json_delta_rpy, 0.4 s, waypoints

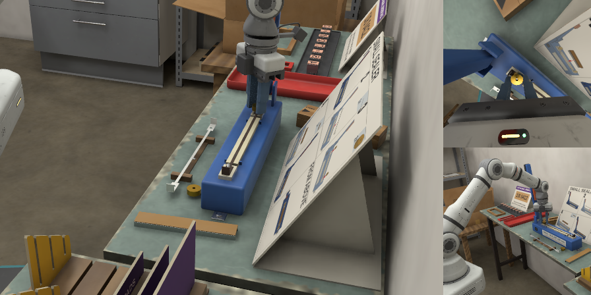R 700 -76 84, 0 0 -100, 42 -91 0, 25. Base. Camera 506 -1198 592, 10 88 -47, 100 -9 4

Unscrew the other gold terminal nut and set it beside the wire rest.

{"arm": {"position": {"x": 3.4, "y": -2.3, "z": 0.7}, "rotation": {"roll": 0.3, "pitch": -0.2, "yaw": 50.4}, "grip": 0.18}, "base": {"forward": -0.1, "left": 0.0, "turn_left": 0.0}}
